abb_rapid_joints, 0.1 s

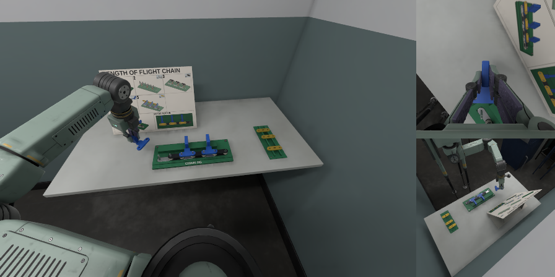R joints -80 101 82 103 91 89 -85, 708 270 94, 20 18 -96, 87 -49 9, 13. Torso joints 617. Base. Camera 237 -7 529, 70 -6 -71, -8 -100 0
MoveAbsJ [-80.3,101.0,81.8,103.2,91.4,89.1,-85.0], vmax, fine, tool0;
g_MoveTo 13.1;
Set_torso [617.5];
Set_base [0.0,0.0,0.0];

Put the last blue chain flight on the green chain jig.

MoveAbsJ [-81.4,100.3,80.3,106.9,91.0,87.8,-77.9], vmax, fine, tool0;
g_MoveTo 0.0;
Set_base [0.1,-0.2,0.0];
